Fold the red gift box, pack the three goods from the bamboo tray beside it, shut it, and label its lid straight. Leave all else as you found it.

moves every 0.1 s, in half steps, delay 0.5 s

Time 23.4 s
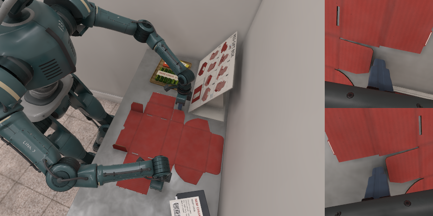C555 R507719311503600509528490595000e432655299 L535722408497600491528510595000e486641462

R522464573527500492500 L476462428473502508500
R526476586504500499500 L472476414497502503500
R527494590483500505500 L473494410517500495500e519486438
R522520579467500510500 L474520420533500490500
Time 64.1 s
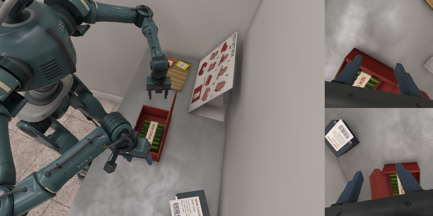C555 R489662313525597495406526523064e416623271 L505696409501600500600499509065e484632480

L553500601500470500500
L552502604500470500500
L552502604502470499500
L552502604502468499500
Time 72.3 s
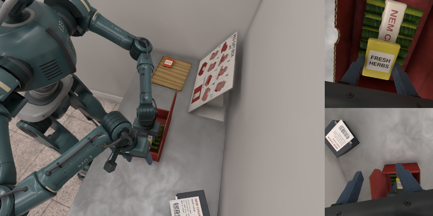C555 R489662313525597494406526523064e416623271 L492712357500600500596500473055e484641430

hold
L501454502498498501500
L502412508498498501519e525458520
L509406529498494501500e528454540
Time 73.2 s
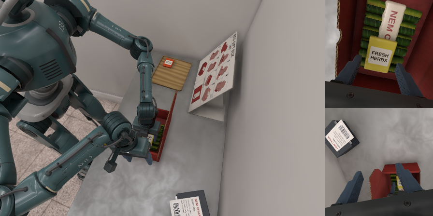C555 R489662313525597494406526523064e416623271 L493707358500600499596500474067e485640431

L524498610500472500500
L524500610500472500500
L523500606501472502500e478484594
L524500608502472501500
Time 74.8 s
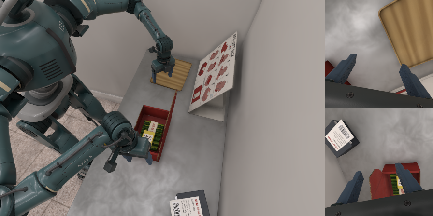C555 R489662313525597494406526523064e416623271 L511697441500600499585500553086e470628503

L522502608500462500500
L523506604500464500500
L517530587500470500500
L513550565502478499500
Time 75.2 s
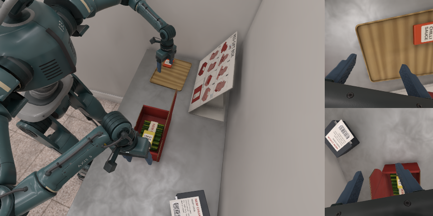C555 R489662313525597494406526523064e416623271 L515697464500600499568501573086e460623512

L507540538502488499500
hold
hold
L499500498
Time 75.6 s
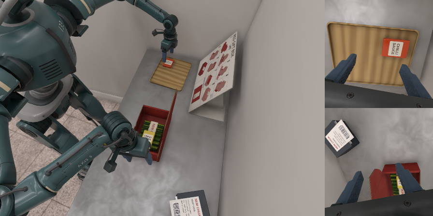C555 R489662313525597494406526523064e416623271 L519698487500600499545501589086e454620516

hold
hold
hold
hold
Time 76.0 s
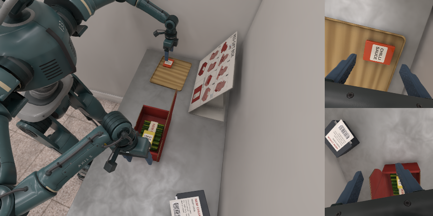C555 R489662313525597494406526523064e416623271 L521705496500600499536501593086e455622516

hold
L501532496501500502500
L501560496
L501568496
L500552500
L500538500
L500528500e510506493
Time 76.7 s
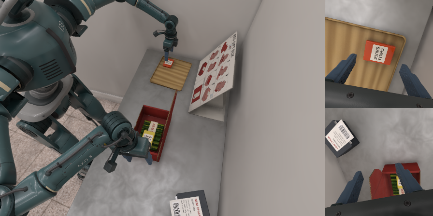C555 R489662313525597494406526523064e416623271 L521705496501600500536500593086e455622516

L500516500
hold
hold
L500498500500500500485
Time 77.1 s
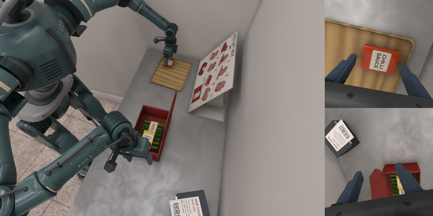C555 R489662313525597494406526523064e416623271 L521717495500600500536501593086e458627513

hold
hold
hold
hold
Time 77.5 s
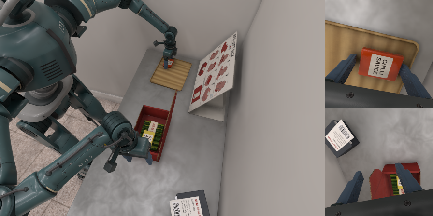C555 R489662312525597494406526523064e416624271 L521721495500600500536500593086e459628512

hold
L500498500
L500482500
L500462500
L500438500
L500422500
L500412500
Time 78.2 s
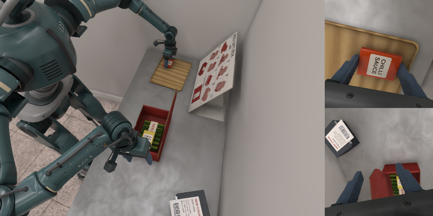C555 R489662313525597494406526523064e416624271 L521721495500600500536500593075e459628512

L500416500
L500448500
L500482500
hold
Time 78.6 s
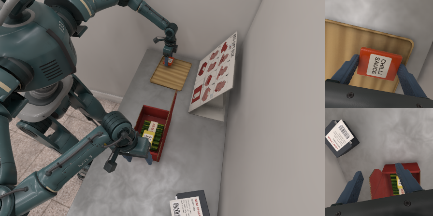C555 R489662313525597494406526523064e416624271 L521713495500600500536500593075e457625514

hold
L490500453500516500500
L481500408500532500500
L478498383500538500500
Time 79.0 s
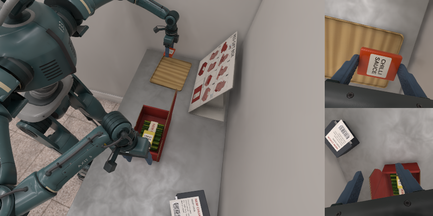C555 R489662312525597494406526523064e416624271 L521698495500600500536500593075e454620517

L478498385500538500500
L478498383500538500500e538512472
L476498386500538500500e542512467
L476498386498538501500e543518462
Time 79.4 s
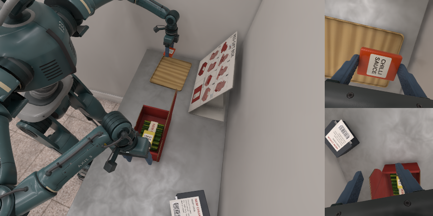C555 R489662313525597494406526523064e416624271 L521697492500600500539501592075e454620517

L476498386498540501500e546520457
L477498388500538500500
L476498384500538500500
L476498386500538500500
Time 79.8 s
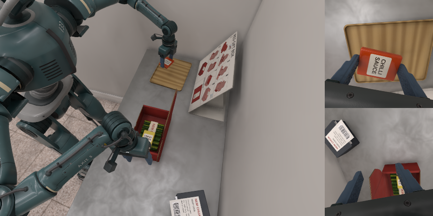C555 R489662313525597494406526523064e416624271 L516697468500600500563500578075e460623512

L476498386500540500500
L477498388500538500500
L477498388498538501500e546510415
L476500386498540501500e540510411
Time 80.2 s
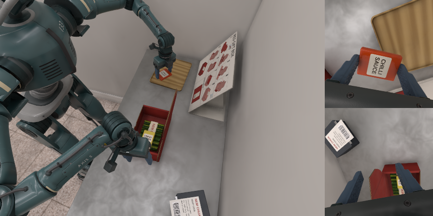C555 R489662313525597494406526523064e416624271 L511697444500600500582500557075e469626504

L477500388499542498500e535512406
L475502388499544498500e529512402
L476500386499544498500
L476502384498546501500
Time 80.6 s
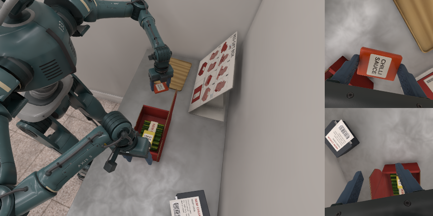C555 R489662313525597494406526523064e416624271 L506697420499600500595500532075e480631488

L477502396498542501500
L484500434499528498500
L495500476499510498500
hold
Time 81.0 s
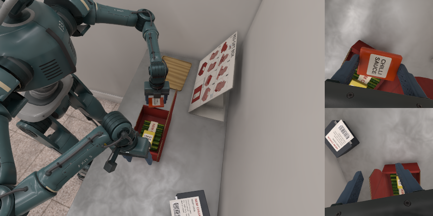C555 R489662313525597494406526523064e416623271 L502697396500600500600500502075e487633469

hold
hold
hold
L502530499
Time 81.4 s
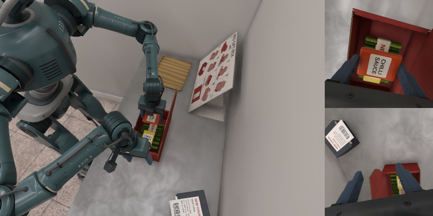C555 R489662312525597494406526523064e416623271 L497697375499600500596501473075e489635449

L504562499
L502574499
L502562499
L500548500
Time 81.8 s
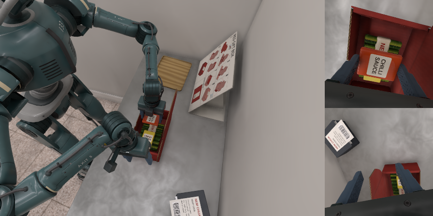C555 R489662312525597494406526523064e416623271 L497697375500600499596500473075e489635449

L500534500500500500512
L500516500e499500496
hold
hold
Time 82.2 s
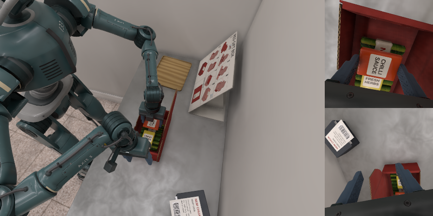C555 R489662312525597494406526523064e416623271 L498709375499600500596501473075e488640448

hold
hold
hold
hold
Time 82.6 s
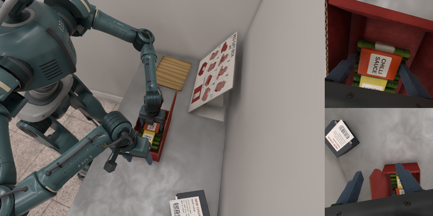C555 R489662313525597494406526523064e416623271 L498715375499600500596501473087e486643447

hold
L501498502
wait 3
L500458500
L501418504
L506404521
L510424547
